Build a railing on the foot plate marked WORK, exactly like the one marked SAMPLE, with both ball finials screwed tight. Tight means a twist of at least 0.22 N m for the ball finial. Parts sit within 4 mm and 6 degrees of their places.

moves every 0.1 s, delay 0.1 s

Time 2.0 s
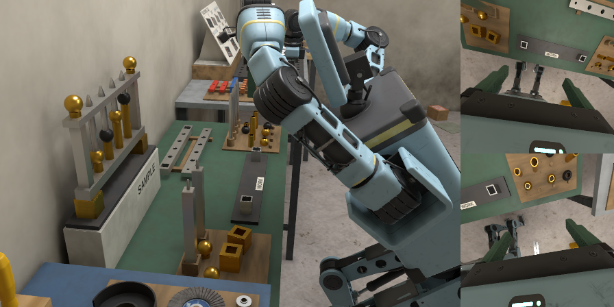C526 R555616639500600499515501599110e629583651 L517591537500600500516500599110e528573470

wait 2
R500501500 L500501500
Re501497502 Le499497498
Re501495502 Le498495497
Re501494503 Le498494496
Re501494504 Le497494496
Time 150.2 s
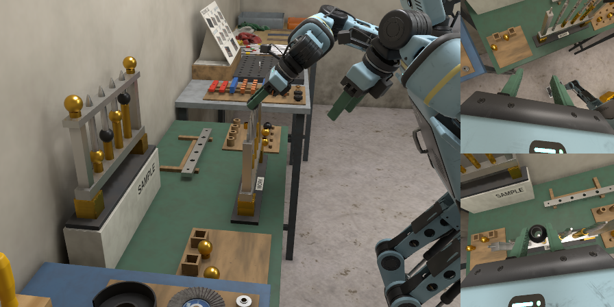C526 R515611552434574509514501599034e581561618 L559583470464586535568499573056e618577399

R500522500e497508498
R500527500e497510499
R501533500500500501500e496514500
R501539500
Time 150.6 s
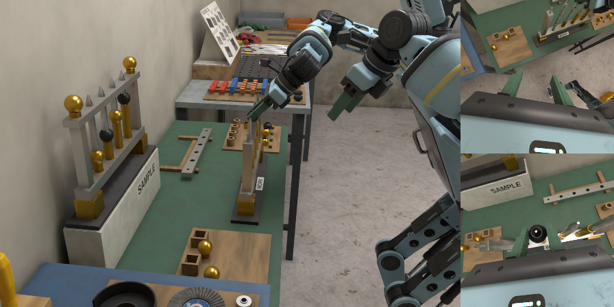C526 R516623552434574509514500599034e580566618 L559583470464586535568499573056e618577399

R500540500
R500541501
R500533500e497517498
R500526500e498511497
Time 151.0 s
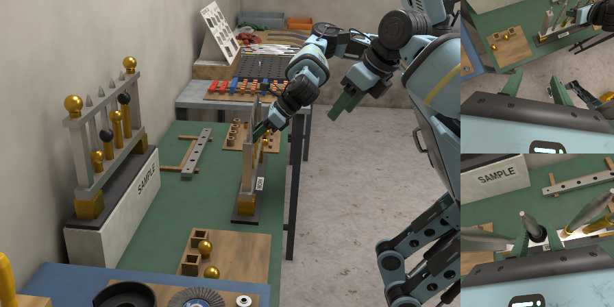C526 R516640552433574509514501599034e578575617 L559583470464586535568499573056e618577399

R501518500
R501512500
R501507500
hold
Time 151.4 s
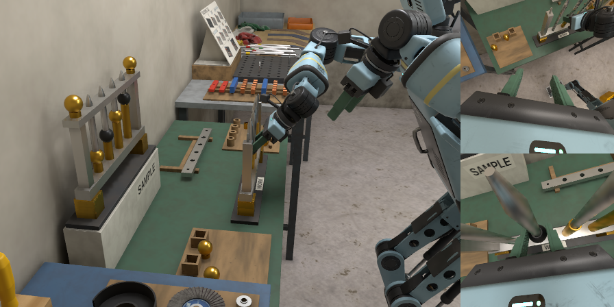C526 R516646552433574509514501599034e577579616 L559583470464586535568499573056e618577399

hold
R500500500500500500515
R500500500500500500514
hold
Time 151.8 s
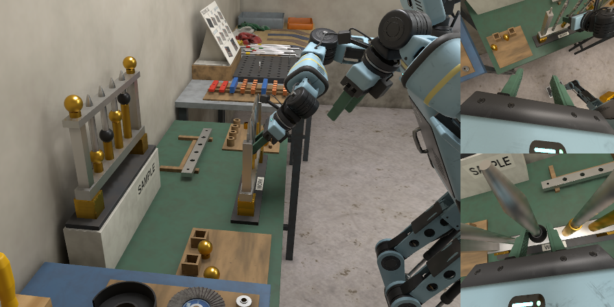C526 R516646552433574509514501599049e577579616 L559583470464586535568499573056e618577399

hold
R502497499
R507492499
R513484499
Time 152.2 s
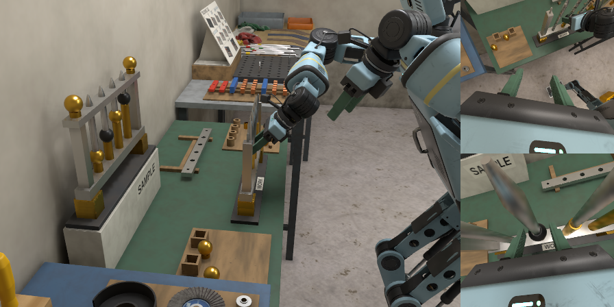C526 R518644552433574509514501599048e577578616 L559583470464586535568499573056e618577399

R519475498
R518472500e504481506
R512475505e505481509
R511485516500500500503e506487517
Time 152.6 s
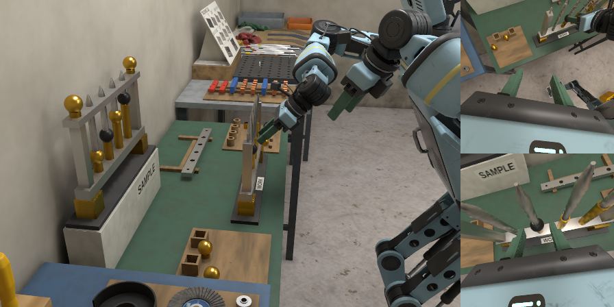C526 R525633553433574509514501599048e579570620 L559583470464586535568499573056e618577399

R516498530e508493530
R521507539500500500497
R523510542
R524512543500501500496e516503540
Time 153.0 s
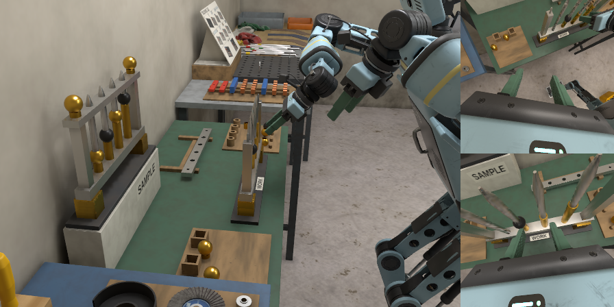C526 R533634568433574509514501599046e584569635 L559583470464586535569499573056e618577399

R524512544e519502541
R523512544e523505542
R522513545e526507542
R518513546e530507542
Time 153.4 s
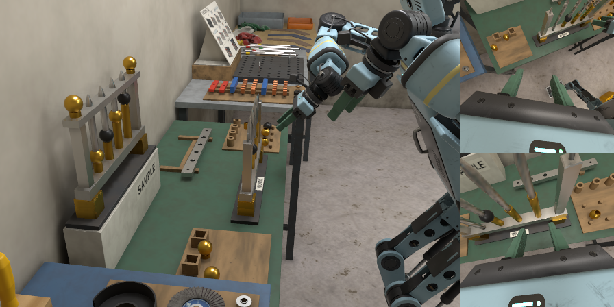C526 R543640587433573509514501599046e594571653 L559583470464586535569499573056e618577399

R514513547500500499503e534508540
R509513548e538509539
R505513549500500500496e540510535
R502513549e540509530
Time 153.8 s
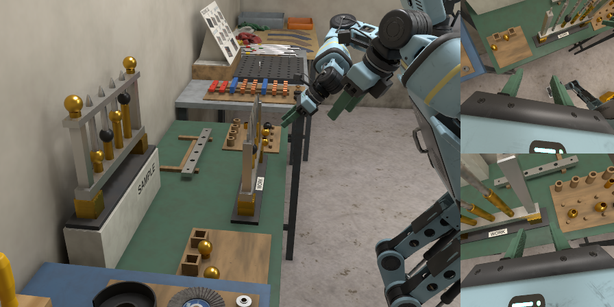C526 R548645609433574509514501599043e611575671 L559582470464586535569499573056e619577399

R498513549e542513529
R494511549e541518524
R491512549e536515518
R488511549501500500500e528507512
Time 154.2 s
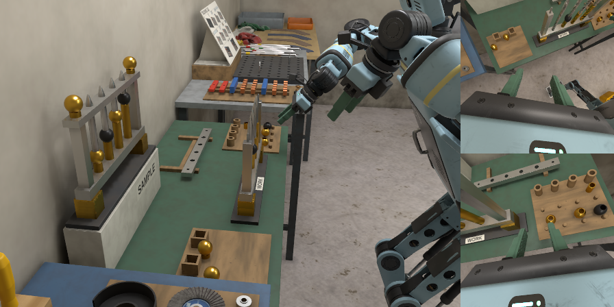C526 R545650630433573509514501599043e628581681 L559582470464586535568500573056e618577399

R487513548501500500503e523507509
R485512547e519511507
R482509546500500500496
R481511546
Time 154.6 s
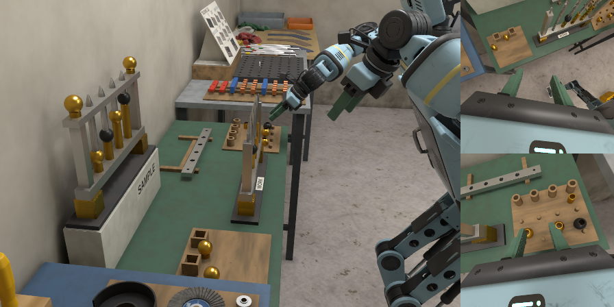C526 R539656651433573509514500599042e636585684 L559583470464586535568499573056e618577399

R480510546
R480511545
R481510543
R484508536
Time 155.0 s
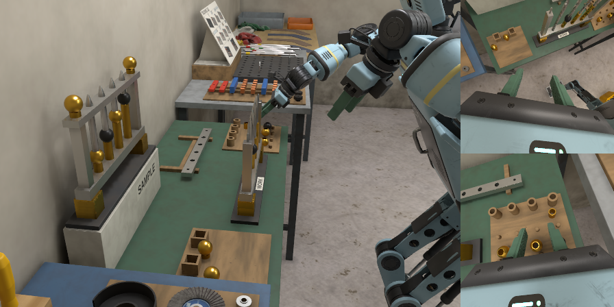C526 R530660671433573509514500599042e634586683 L559583470464586535568499573056e618577400

R489505525500500500500
R493503514
hold
hold
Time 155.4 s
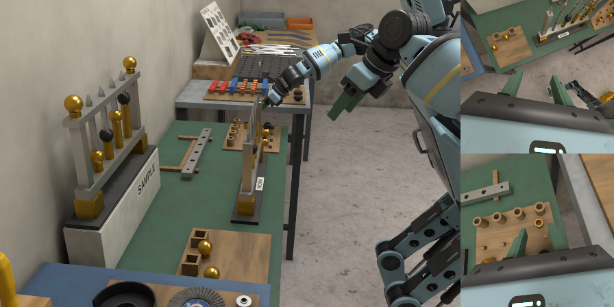C526 R526662678432573509514500599042e632586683 L559583470464586535568499573056e618577400

hold
hold
R497506501
R492512502499500499500
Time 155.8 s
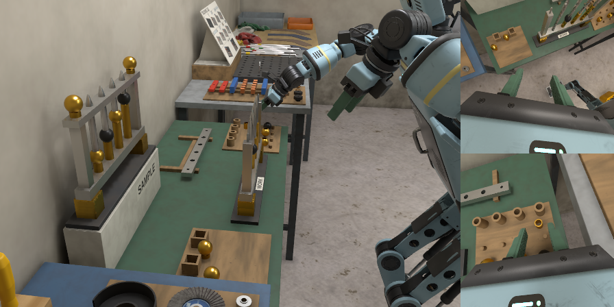C526 R526663679432573509514500599042e631586682 L559583470464586535568499573056e618577400

R488517502
R487521502
R487523502
R487521502
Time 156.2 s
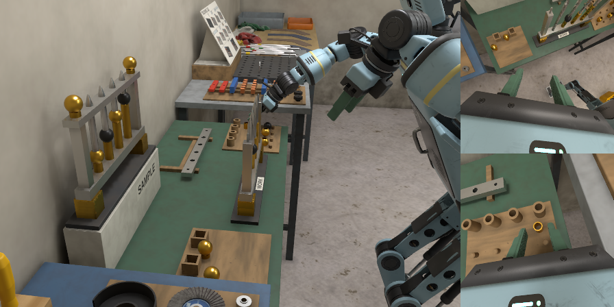C526 R521672679433574509514501599042e623590679 L559583470464586535568499573056e618577400

R489518502
R492514501
R496507500
hold
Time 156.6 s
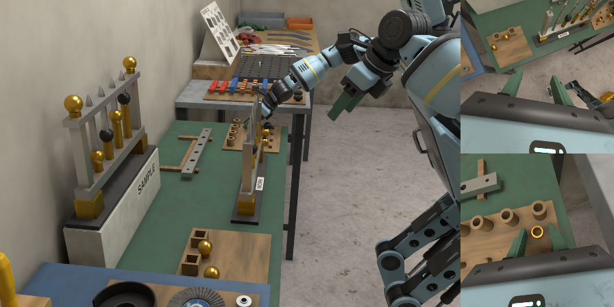C526 R517678680433574509514501599042e618593676 L559583470464586535568499573056e618577400

hold
R500500500500500500460
R500500500500500500460
R500500500500500500467
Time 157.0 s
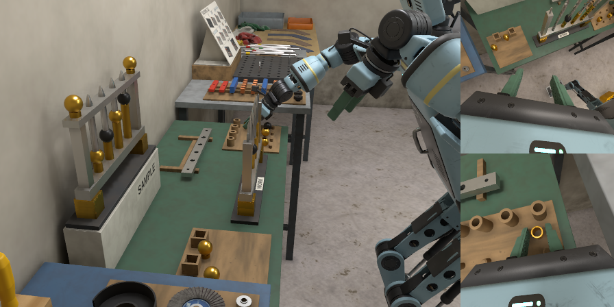C526 R517678680433574509514501599022e618593676 L559583470464586535568499573056e618577400

hold
R500499500
R500491500
R500482499e509495505
R502473496
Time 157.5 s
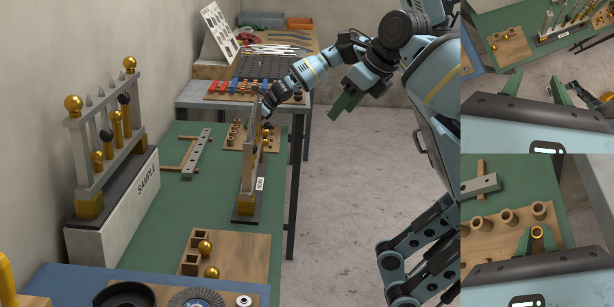C526 R517675680433574509514501599021e619592677 L559583470464586535568499573056e618577400

R506469490
R510470475
R515474461
R518477455
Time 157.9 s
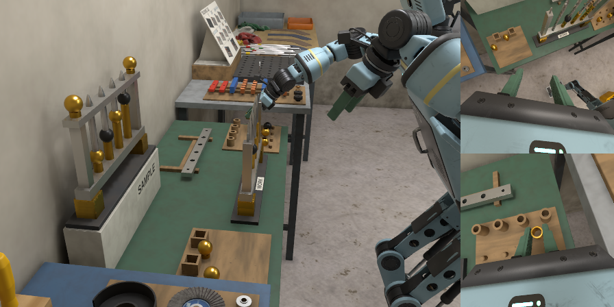C526 R520663672433574509514501599021e626588681 L559583470464586535568499573056e618577399

R518479453e507493503
R518480453e503494501
R518481453500500500500e500495500
R518480453e497494499
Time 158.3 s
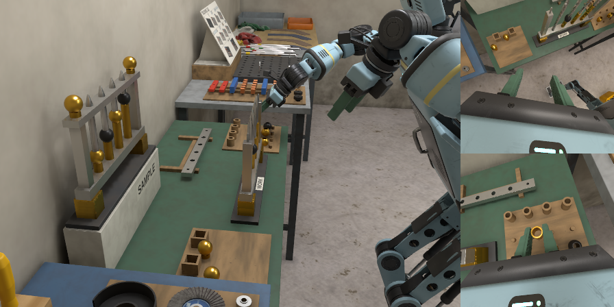C526 R528653651433574509514501599021e629585682 L559583470464586535568499573056e618577399

R518480453e491493496
R516479452
R513480452
R510478451
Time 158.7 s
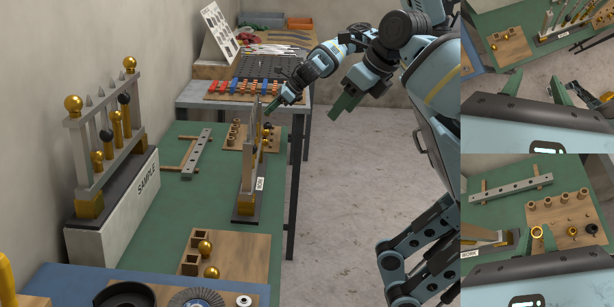C526 R536644630433574509514501599021e623583679 L559583470464586535568499573056e618577400

R508478451e470487482
R506478451e467485478
R503478451e466485475
R499479451500500500500e464486470
